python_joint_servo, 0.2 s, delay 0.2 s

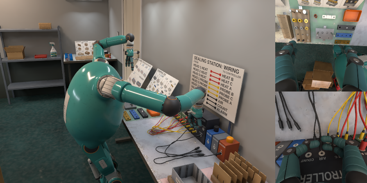R joints 71 68 -58 90 88 -83 -54, 518 -308 95, 3 8 -100, 0 100 8, 4, tips 0 -12 129, 12 8 131, -12 10 130. L joints 94 110 -53 124 -59 103 -46, 300 360 337, 0 0 -100, 0 -100 0, 126, tips 0 75 145, 12 -74 147, -12 -74 147. Torso joints 468. Base. Camera -164 -1268 733, 29 89 -34, 95 -31 1
right.servo_j([1.248, 1.189, -1.010, 1.564, 1.535, -1.454, -0.940])
right.gripper.move(0.004)
right.move_thumb(0.000, -0.012, 0.129)
right.move_index(0.012, 0.008, 0.131)
right.move_middle(-0.012, 0.010, 0.130)
left.servo_j([1.641, 1.913, -0.920, 2.165, -1.021, 1.796, -0.810])
left.gripper.move(0.126)
left.move_thumb(0.000, 0.075, 0.145)
left.move_index(0.012, -0.074, 0.147)
left.move_middle(-0.012, -0.074, 0.147)
torso.move(0.468)
base.move(0.000, 0.000, 0.000)

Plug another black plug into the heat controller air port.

right.servo_j([1.257, 1.176, -1.013, 1.545, 1.522, -1.453, -0.967])
right.gripper.move(0.000)
right.move_thumb(0.000, 0.005, 0.116)
right.move_index(0.012, -0.005, 0.123)
right.move_middle(-0.012, -0.004, 0.122)
